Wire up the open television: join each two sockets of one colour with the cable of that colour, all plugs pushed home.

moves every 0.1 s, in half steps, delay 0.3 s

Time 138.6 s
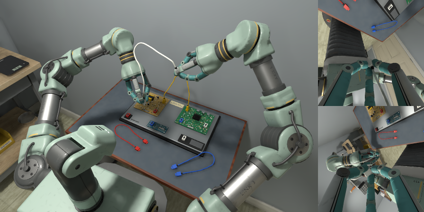C545 R521605395433568530496537407013t500483646i509505645m486508646e583612328 L487640400534577446580507560006t500511648i507491646m494491645e405620412

R469620505503498509500 L515386507517466514500
R462618507 L522388503517466514500
R457616509504500508500 L527390500517466512500
R457610509504500508500 L528394498518468510500
R462596509 L526404498516472509500
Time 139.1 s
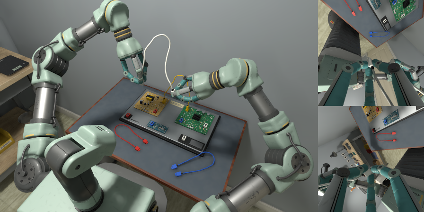C545 R519630395429562532494539408013t500483646i509505645m486508646e591630325 L487617405535586463563507577006t500511648i507491646m494491645e409601404

R467582506503500505500 L522418497513476506500
R473562504 L516438497511482506500
R480544504501500503500 L509456499508486502500
R487526502 L504474499
hold
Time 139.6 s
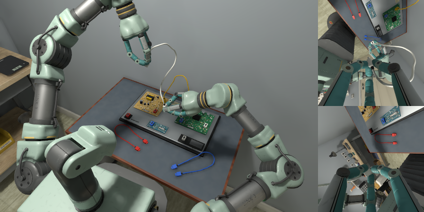C545 R512651397426558533492541409013t500483646i509505645m486508646e593645326 L492598406534592480546503589006t500511648i507491646m494491645e420584392

hold
hold
hold
hold
hold
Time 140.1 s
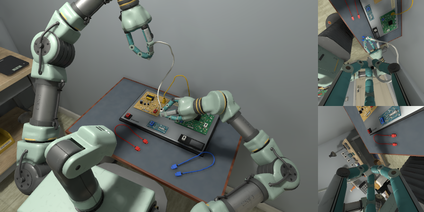C545 R509657398425557533491541409013t500483646i509505645m486508646e593649326 L494593406534593485540500591006t500511648i507491646m494491645e425580387

R496496499 L495498496
L494500498
hold
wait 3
Rt500505498m506494497 L497498497
Rt500501500i499500500m501500500
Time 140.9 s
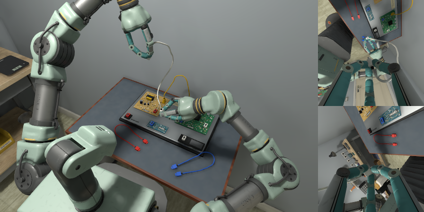C545 R509657398425557533491541409013t500483646i509505645m486508646e592649327 L493593406534593485540500591006t500511648i507491646m494491645e424580387

Rt500499500i501501500m499501500
Rt500497500i503502500m497501500
Rt500496499i505502500m497501499
Rt500491500i511506501m493503500
Ri511506501m494503500
Rt500496500
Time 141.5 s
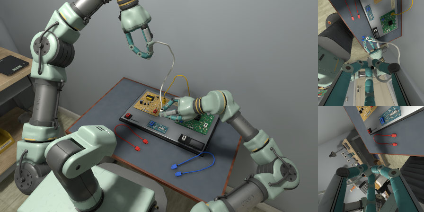C545 R509657398425557533491541409016t500482647i509505645m484510647e592649327 L493593406534593485540500591006t500511648i507491646m494491645e424580387

Ri505503501m498501500
Rt500501500
hold
Ri501501500
R499496497
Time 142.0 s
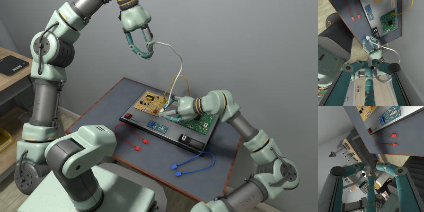C545 R509657398425557533491541409035t500474646i521512646m477513647e592649327 L493593406534593485540500591006t500511648i507491646m494491645e424580387

R501494498
R508490494
R516482490
R527474488500498500500
R540466487497496501500
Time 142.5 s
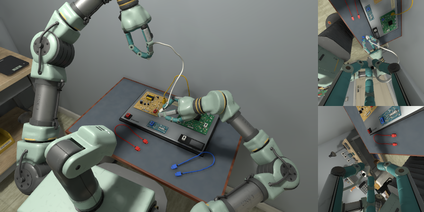C545 R509657398425557533491541409036t500474646i522513646m477513647e592649327 L493593406534593485540500591006t500511648i507491646m494491645e424580387

R548464494494486500500
R552464502487476500500
R550466514483464501500
R543470524479456502500
R533474527480458502500
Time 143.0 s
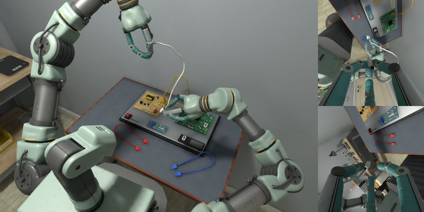C545 R515653396424558531493540409036t500474646i522513646m477513647e594647324 L493593406534593485540500591006t500511648i507491646m494491645e424580387

R524480524483464501500
R514486515489476501500
R506490506494486500500
hold
hold
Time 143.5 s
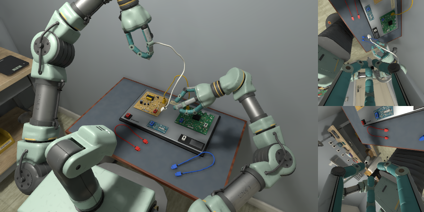C545 R524648400419559504516529406036t500474646i522513646m477513647e588639334 L494593407534593485540500591006t500511648i507491646m494491645e424580387

hold
hold
hold
hold
hold
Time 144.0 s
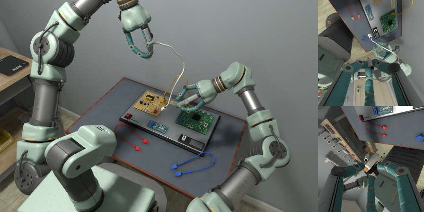C545 R525647401419559498522526406036t500474646i522513646m477513647e585637337 L493593406534593485540500591006t500511648i507491646m494491645e424580387

hold
hold
hold
hold
hold
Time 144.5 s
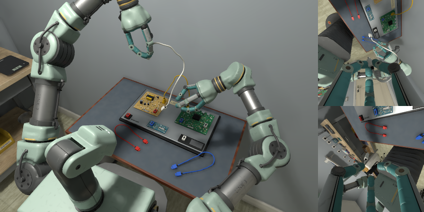C545 R525647401419559498522526406036t500474646i522513646m477513647e585637337 L493593406534593485540500591006t500511648i507491646m494491645e424580387

hold
Rt500494500i497499500m503498500
Rt500492500i487493501m513493501
Rm513493501
Rt500496500i487492499m513493499
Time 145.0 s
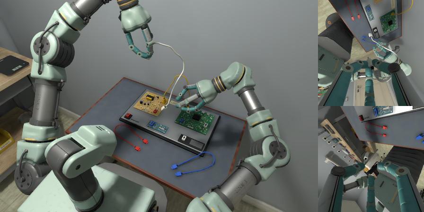C545 R525647401419559498522526406036t500474646i522513646m477513647e585637337 L493593406534593485540500591006t500511648i507491646m494491645e424580387

hold
Ri496497499
hold
Rm501499500
hold
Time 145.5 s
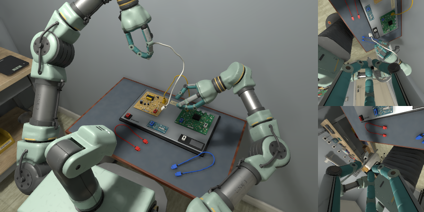C545 R525647401419559498522526406020t500466646i509505647m491505647e585637337 L493593406534593485540500591006t500511648i507491646m494491645e424580387

hold
R489504501504498499500
R480510504511494499500
R465518506516492501500
R453526508519490500500
R445530508516490501500
R443534507515492500500
R448532505
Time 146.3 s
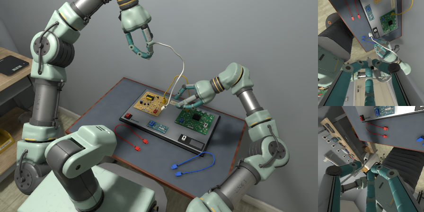C545 R523648401419559498523528407018t500466646i508504647m493504647e584638338 L493593406534593485540500591006t500511648i507491646m494491645e424580387

R456528501
R467522498
R476514497
R484508497
hold
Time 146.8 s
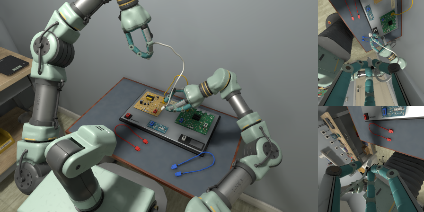C545 R513655403419559500528538412018t500466646i508504647m493504647e583644341 L493593406534593485540500591006t500511648i507491646m494491645e424580387

hold
hold
hold
Rt500521500i496498497m504498497
Rt500522501
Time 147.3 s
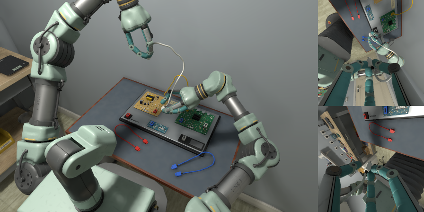C545 R510657403419559500528538412018t500466646i508504647m493504647e582645341 L493593406534593485540500591006t500511648i507491646m494491645e424580387

Rt500523499
Rt500524494
Rt500529490i495496497m504496497
Rt500532485i492491494m507491494
Rt500535478i490484491m509484491
Rt500537470i488477487m511476487
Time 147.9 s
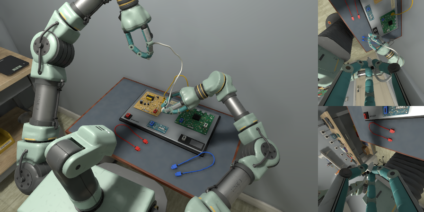C545 R510657403419559500528538412007t500484649i507506646m494507646e582645341 L493593406534593485540500591006t500511648i507491646m494491645e424580387

Rt500536467i487470483m513470483
Rt500535468i486470481m514470482
hold
hold
hold
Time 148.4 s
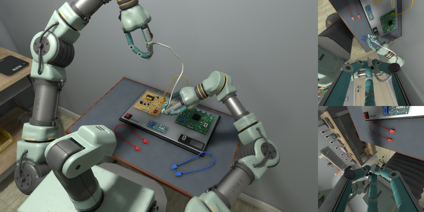C545 R510657403419559500528538412007t500491648i506511646m494511646e582645341 L493593406534593485540500591006t500511648i507491646m494491645e424580387

R502498501497504497500 L499504497500496500500
R510498503494510494500 L500512500501490503500
R518500508487520489500 L505524504501482503500
R530502512480530485500 L508538507503474505500
R541504517473542479500 L514552509505466506500
R552504523466552475500 L515564511505458506500
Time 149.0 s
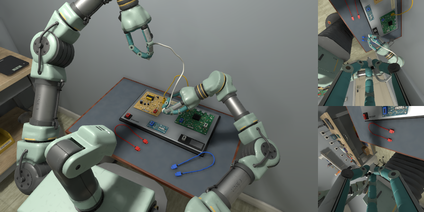C545 R511657403420560500527537411006t500489647i506509646m494509646e582645341 L494593406534593485539500592006t500511648i507491646m494491645e424581387

R559506527463560471500 L519572514505450504500
R562506528461566471500 L520578517505446504500
R564508531463572471500 L520582517506444502500
R566506531467576473500 L522582517506444502500
R566508531470578476500 L522584515506444500500
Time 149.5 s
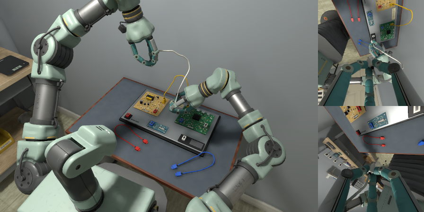C545 R519658407429570509505518402006t500489647i506509646m494509646e584639339 L496603409532594495518499598006t500511648i507491646m494491645e421585392

R566508529474580477500 L522582515507444498500
R566508529475580479500 L522584515507444498500
R564506531479582481500 L522582517508444496500
R564508531483584482500 L522582517508444494500
R564508531486584483500 L522582517509444492500
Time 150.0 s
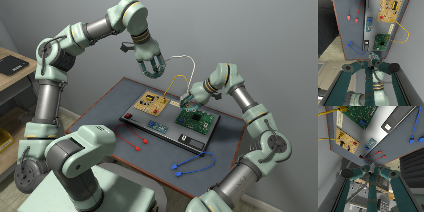C545 R532661414450584521459499409006t500489647i506509646m494509646e584631338 L501619413530595510481495598006t500511648i507491646m494491645e419592399

R564510531492586485500 L520584515509444490500
R562512530496586486500 L520584515510444488500
R557518526500586487500 L517584512511446487500
R551526525504586489500 L515584511511446487500
R542536520507586490500 L512586508509448484500
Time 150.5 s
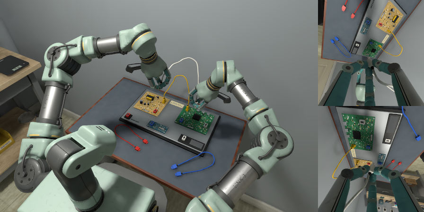C545 R544663420472591530421496439006t500489647i506509646m494509646e582626337 L505634417527593524450492586006t500511648i507491646m494491645e421599403

R534548517511586491500 L510588507509450484500
R525558512515584492500 L509590505509456486500
R522570511519582493500 L507592504508464488500
R518582510518572495500 L505594504506474489500e524552518
R518594510518562495500 L505596504504482493500
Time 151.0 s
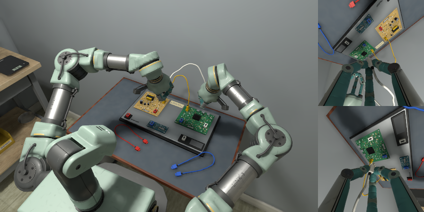C545 R556668425499592538400503491006t500489647i506509646m494509646e582626338 L508650420523589540423492563006t500511648i507491646m494491645e426607407

R518604510516548497500 L503596503
R518610510513534498500 L503592503501494498500
R518606508 L502582501
R515596507504510499500 L500570500
R510576503 L501552498
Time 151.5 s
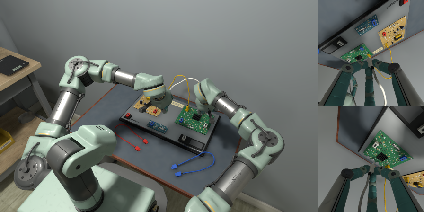C545 R562685428525587543409505542006t500489647i506509646m494509646e581634341 L510670422520585548411495545006t500511648i507491646m494491645e430616410

R504556499 L499538497
R501532498
hold
hold
hold
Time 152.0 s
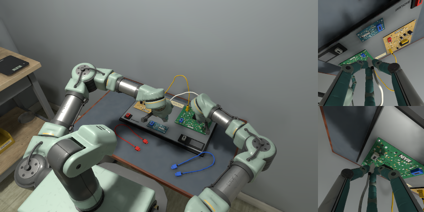C545 R565703430529585543414504550006t500489647i506509646m494509646e581646343 L510684422520585548410496544006t500511648i507491646m494491645e432625412

hold
hold
hold
L498496499
L497496501
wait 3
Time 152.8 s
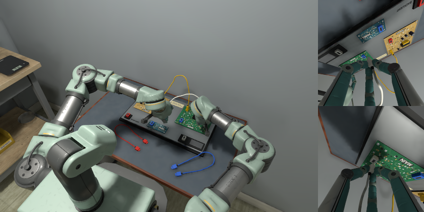C545 R565705430529585543414504550006t500489647i506509646m494509646e581647343 L510685422519585548410496544006t500511648i507491646m494491645e432626413

R499498502499500502500
R501498503501500503500
R501502503
R499504502501500503500
R500506500
R498506499
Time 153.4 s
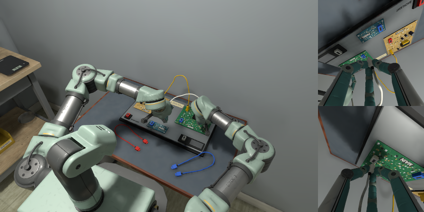C545 R565705430528585543414503550006t500489647i506509646m494509646e581648343 L510685423520585548410496544006t500511648i507491646m494491645e432626413

R498508499
R499508497
R499512497
R497514497
R497518497
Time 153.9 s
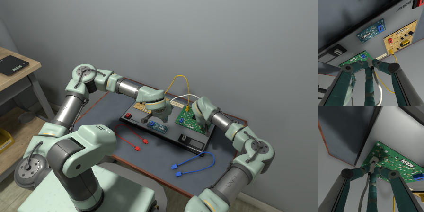C545 R565707431528586544414502550006t500489647i506509646m494509646e581649342 L510685423520585548410496544006t500511648i507491646m494491645e432626413

R497522497
R497528497
R497534495
R497540495
R497536495
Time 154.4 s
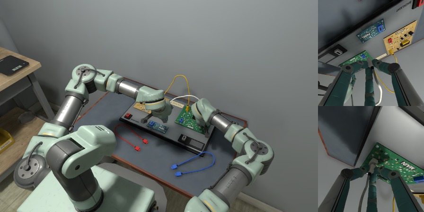C545 R565708431528585545414502550005t500489647i506509645m494508646e581650342 L510685422520585548410496544006t500511648i507491646m494491645e432626413

R497536495
R497534495
R497524495
R499514497t500513495i498489498m505490497
R499504497t500519493i496484497m507485495
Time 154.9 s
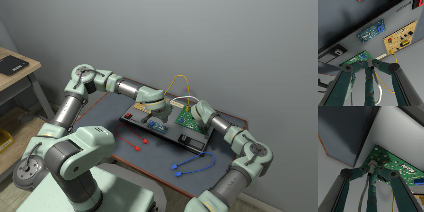C545 R565710431528584546413502550005t500488647i505508645m494508645e581652342 L510685422520585549410496544006t500511648i507491646m494491645e432626413

R499498497t500526489i495479495m509480493
R501496498t500530485i493474491m511475489
Rt500535479i491472487m512472485
Rt500539472i488471482m514470480
hold
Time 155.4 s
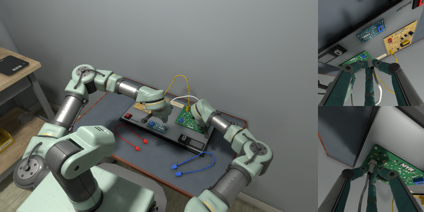C545 R565709430528585544414502550006t500487650i506507647m494508647e581651343 L510685423520585548410496544006t500511648i507491646m494491645e432626413

hold
Rt500505497i499498498m501498498
Rt500500501i500500501m500500501
Rt500498500i502500500m498500500
Rt500498500i503500500m497500500
Rt500497499i503500499m497500499
Rt500494498i507501499m493501499
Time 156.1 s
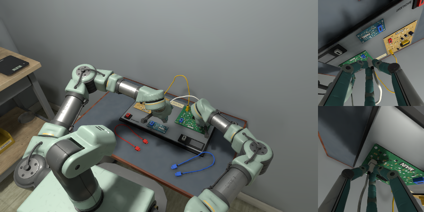C545 R565709431528586544414502550008t500486650i507508647m494508647e581651343 L510685423520585548410496544006t500511648i507491646m494491645e432626413

R499496496t500489497i516505499m484505499
R497492495i519506499m481506499
R494484492497500501500i520505500m488504500
R491476489492500504500t500499499i517504500m496501500
R485464481487500508500i502500501m502499501
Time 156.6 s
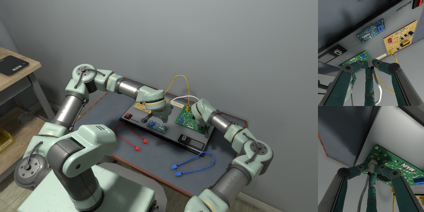C545 R565710431528586544414502550016t500480649i510510646m489510647e581651342 L510685423520585548410496544006t500511648i507491646m494491645e432626413

R479458472479500512500i495499501
R472456462471500518500i493498501m502499500
R469454452463500524500
R468454448457500528500
R471448447455500530500
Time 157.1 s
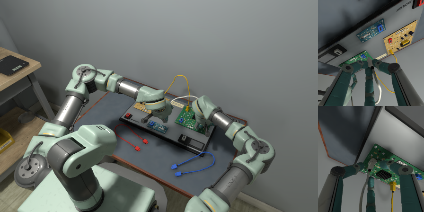C545 R564706428525589539414502550040t500474646i527514646m477513647e581648342 L510685423520585548410496544006t500511648i507491646m494491645e432626413

R476436448457500528500 L499498497
R485420453463498524500 L504498495
R498398460471500518500 L514496490
R509380465479500514500 L527496481
R518366470487500508500 L550498470
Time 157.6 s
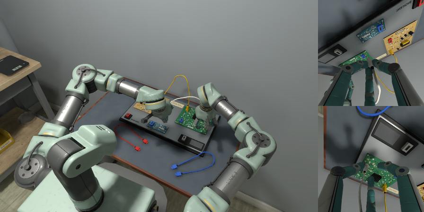C545 R558697418509599514413501550036t500474646i523513646m478513646e579639344 L510685423519585548410496544006t500511648i507491646m494491645e432626413

R522360471 L568502459
R531366470 L585514451
R541376465 L590528447
R553398460 L585550451503500499500
R565418455 L572566458
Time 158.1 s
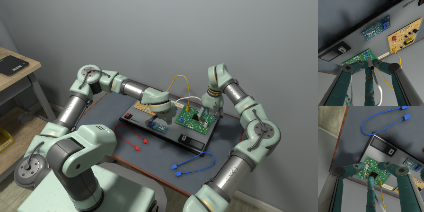C545 R560676412500600500413500550036t500474646i523513646m478513646e577625343 L517685419519585548410496544006t500511648i507491646m494491645e438626411

R569444455 L552578468
R568466457 L534578479
R557482466 L517566486
R542490473 L506550494
R524494483 L499530496
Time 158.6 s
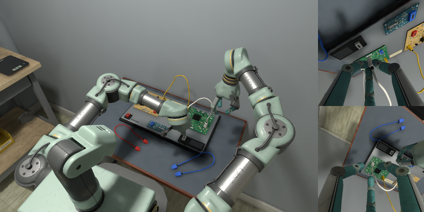C545 R570657404499600500413499550036t500474646i523513646m478513646e578613336 L532695411519585549410495543006t500511648i507491646m494491645e455633405

hold
hold
hold
hold
L499500496498500499500
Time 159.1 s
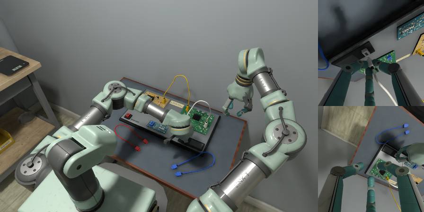C545 R579655400499600500413500550036t500474646i523513646m478513646e581611331 L535704409520585549410495543006t500511648i507491646m494491645e459640405

L499502496496500501500
L499504496
L499504497
L499506497
L499508497
L498508499
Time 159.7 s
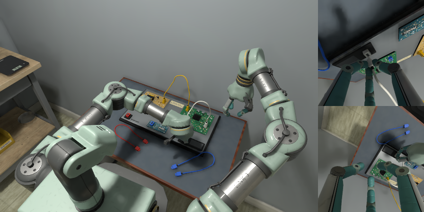C545 R579655400500600500413500550036t500474646i523513646m478513646e581611331 L535705409520586548410496544006t500511648i507491646m494491645e459641405

L496510499
L496512499
L496516499
L497518497t500491496i496509498m502509498
L497522497t500486492i494515495m504515496
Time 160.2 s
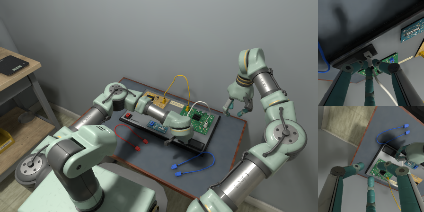C545 R579655400500600500413500550036t500474646i523513646m478513646e581611331 L535707409519586548410496544006t500511648i507491646m494491645e459642405

L497528497t500480489i492521493m506521494
L495532496t500473483i490525489m509525490
L494536498t500465477i490528486m511526488
L492540499497500501500t500462474i488529484m513527485
L492536499
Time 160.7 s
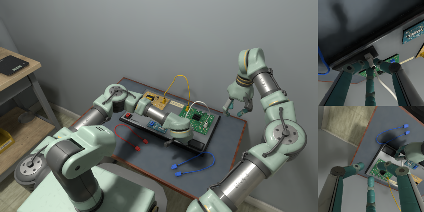C545 R579655399500600500413500550036t500474646i523513646m478513646e581611331 L535709409520585548410496544006t500514649i505493646m493494646e459644405

L491534501
L491526501
L492516504e503504499
L492504504
L492498504
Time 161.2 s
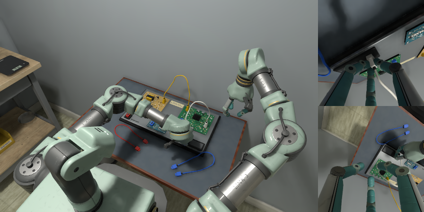C545 R579655399500600500413500550036t500474646i523513646m478513646e581611331 L536710408521584549411497545004t500515649i504495646m492495647e459645404

L492496504
hold
hold
hold
hold
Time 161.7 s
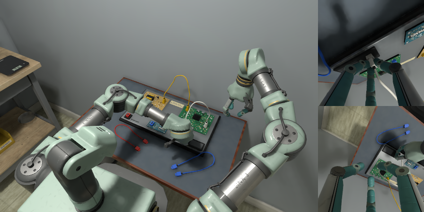C545 R579655400500600500413500550036t500474646i523513646m478513646e581612331 L536710408520586548411496545004t500515649i505494647m493495647e460643404

Lt500494498i499502499m502502499
Lt500500499i499500500m501500500
Lt500501500i502499500m498500500
Lt500502499i503500499m497500499
Lt500503499i504500499m496500499
L495498503t500506499i509498499m492498499
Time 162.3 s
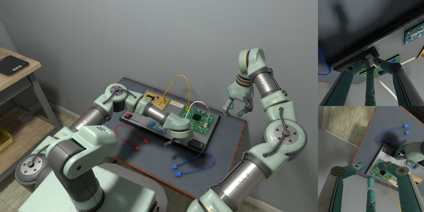C545 R579655400500600500413500550036t500474646i523513646m478513646e581611331 L535710408520586547410497544008t500516649i505492648m493493648e459643405

L494494500t500512499i518494500m483494500
L494490498t500508499i520494499m482494499
L492482491497500501500t500504499i519495500m489496500
L492474485492500504500i511497500m498499500
L489462475483500507500i500500501
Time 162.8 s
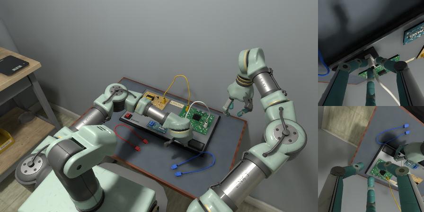C545 R579655400500600500413500550036t500474646i523513646m478513646e581611331 L535710409520586547410496544027t500525648i514489645m482489647e459643405

L484456464474500510500i495502501m503501500
L479454453464500516500t500499500
L473454445454500519500i496501500
L472450443450500520500
L473442445450500520500i499500500
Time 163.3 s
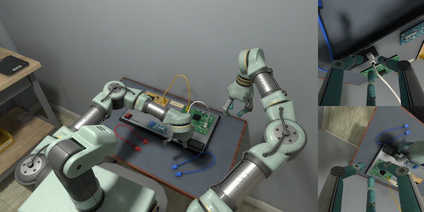C545 R579655400500600500413500550036t500474646i523513646m478513646e581611331 L533705405516590540410497544039t500527647i525486646m477487646e458640405

L474424456455500517500
L475406465464500516500
L478384478473500512500
L480368485483500507500
L482358492490500505500
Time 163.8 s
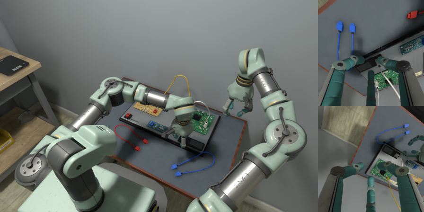C545 R579655400500600500413500550036t500474646i523513646m478513646e581611331 L529694394504599510410499545036t500526647i523487646m477487646e458635405

L483356495
L484370497
L486388498
L489414496
L490438497
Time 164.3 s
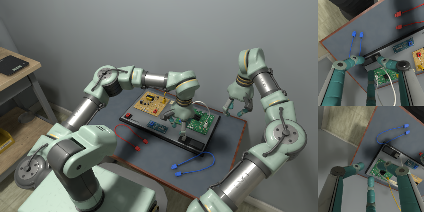C545 R579655400500600500413500550036t500474646i523513646m478513646e581611331 L525670392500600500411500545036t500526647i523487646m477487646e456620402

L492462498
hold
hold
hold
hold
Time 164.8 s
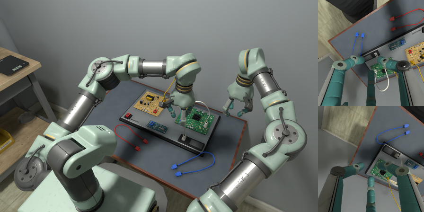C545 R579655400500600500413500550036t500474646i523513646m478513646e581611331 L524656392500600500411500545036t500526647i523487646m477487646e455609397

B500500501
B501499510
B502498527
B503497547
B504497561
B505496567
